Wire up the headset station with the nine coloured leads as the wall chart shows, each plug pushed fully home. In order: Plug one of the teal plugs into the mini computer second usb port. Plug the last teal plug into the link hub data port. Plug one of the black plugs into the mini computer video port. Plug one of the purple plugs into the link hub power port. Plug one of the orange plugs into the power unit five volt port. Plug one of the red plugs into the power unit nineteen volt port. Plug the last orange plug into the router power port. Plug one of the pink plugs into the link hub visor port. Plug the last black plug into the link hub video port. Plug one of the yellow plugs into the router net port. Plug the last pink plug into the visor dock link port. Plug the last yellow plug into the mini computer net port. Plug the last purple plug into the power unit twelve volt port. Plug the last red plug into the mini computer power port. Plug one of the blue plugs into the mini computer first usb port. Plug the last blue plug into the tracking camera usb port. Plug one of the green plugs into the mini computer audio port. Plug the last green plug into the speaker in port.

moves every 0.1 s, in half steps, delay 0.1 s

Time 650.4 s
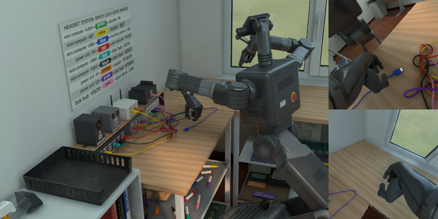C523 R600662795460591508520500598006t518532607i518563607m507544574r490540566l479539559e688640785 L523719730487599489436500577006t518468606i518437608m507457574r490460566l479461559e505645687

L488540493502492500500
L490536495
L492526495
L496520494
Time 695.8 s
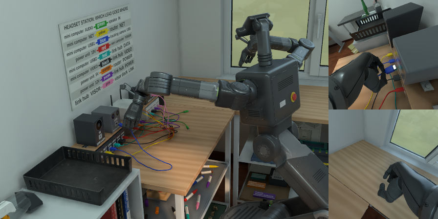C523 R600662795460591508520500598006t518532607i518563607m507544574r490540566l479539559e688640784 L440701680467594509522498597000t516463607i520448609m507456569r490459561l479460555e488630633

Lt502492496i500508495m500500499
Lt502491495r500500499l500500499
Lt502490495i500509494
hold
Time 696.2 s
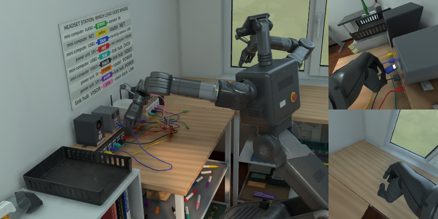C523 R600662795460591508520500598006t518532607i518563607m507544574r490540566l479539559e688640784 L440701681467594509522498597000t516462607i519448609m507456568r490459560l478460555e488630633

L502498498502502500500t503489494i502510493m500500499r500499499l501500499
L498496496506506498500
L496496496508508497500t502488493i501511492m500500498r500499499
L494496498508506497500e500508478
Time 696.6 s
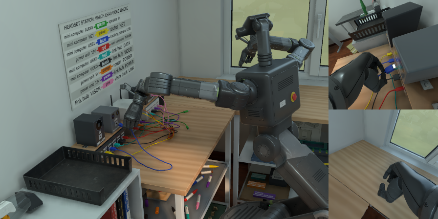C523 R600662795460591508520500598006t518532607i518563607m507544574r490540566l479539559e688640784 L440701680469594513525495597000t516462607i519448609m507456567r490458559l479460554e488630630

Lt503487492i503512491r500500498l500499499
Le498510494
L500498498t503486492i503513491m500499499l500499499
hold
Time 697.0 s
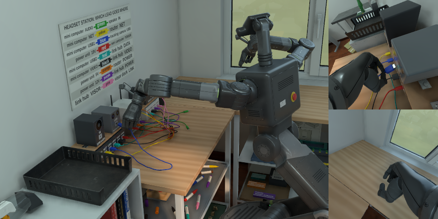C523 R600663795460591508520500598006t518532607i518563607m507544574r490540566l479539559e688640784 L440701681470594515526493596000t516462607i519448609m507456565r490458558l478459553e488631629

Lt503485491i503514490m500499498r500499499l500500499
hold
hold
hold
hold
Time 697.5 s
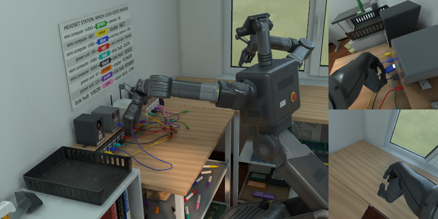C523 R600662795460591508520500598006t518532607i518563607m507544574r490540566l479539559e688640784 L440701681470594515526493596000t516462607i519448609m507455563r490457557l478459552e488631629

hold
hold
hold
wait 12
L500498498496508502500
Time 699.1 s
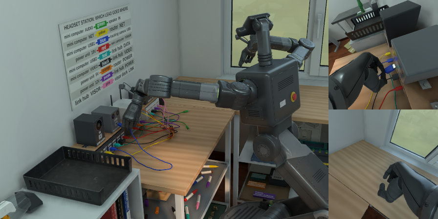C523 R600662795460591508520500598006t518532607i518563607m507544574r490540566l479539559e688640784 L440701681470594515526493596000t516462607i519448609m507455563r490457557l478459552e488631629

L498496498494516504500
L500496500494514504500
L500498502
hold
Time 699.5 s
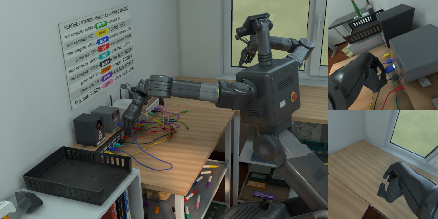C523 R600662795460591508520500598006t518532607i518563607m507544574r490540566l479539559e688640784 L439701681469594514534497594000t516462607i519448609m507455563r490457557l478459552e488631628

hold
hold
hold
hold
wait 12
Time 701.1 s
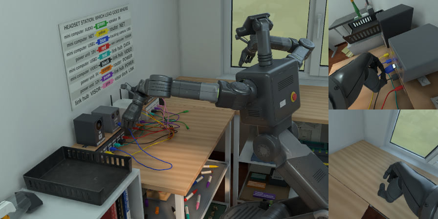C523 R600662795460591508520500598006t518532607i518563607m507544574r490540566l479539559e688640784 L439701681469594514534497594000t516462607i519448609m507455563r490457557l478459552e488631629

hold
hold
hold
hold
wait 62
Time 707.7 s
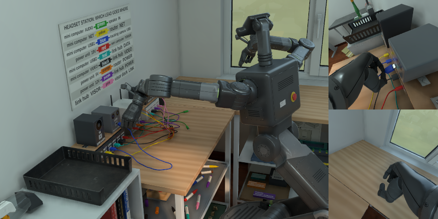C523 R600662795460591508520500598006t518532607i518563607m507544574r490540566l479539559e688640784 L439701681469594514534497594000t516462607i519448609m507455563r490457557l478459552e488631629

hold
hold
hold
hold
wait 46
